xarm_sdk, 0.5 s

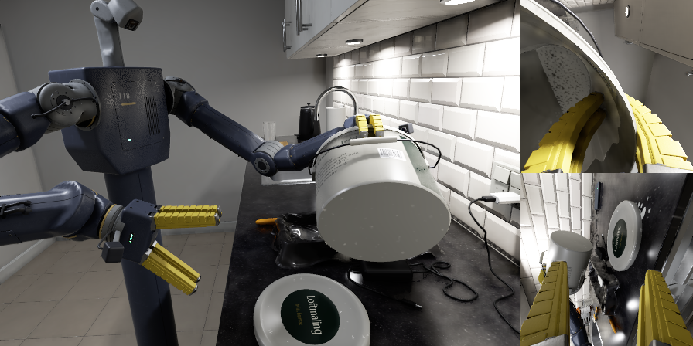R 561 -346 126, 84 39 -38, -34 -16 -93, 110. L 795 -90 282, 24 -97 10, -5 9 100, 2. Camera 877 -761 409, -43 86 -27, 90 43 -6
right.set_servo_cartesian([561.4, -346.0, 126.3, -112.2, 0.2, -65.1])
right.set_gripper_position(849)
left.set_servo_cartesian([794.8, -90.2, 282.1, 84.5, -1.4, 13.9])
left.set_gripper_position(16)

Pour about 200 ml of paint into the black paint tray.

right.set_servo_cartesian([560.8, -346.0, 126.7, -112.2, 0.2, -65.1])
left.set_servo_cartesian([794.0, -90.3, 285.5, 83.3, -1.5, 14.0])
left.set_gripper_position(3)
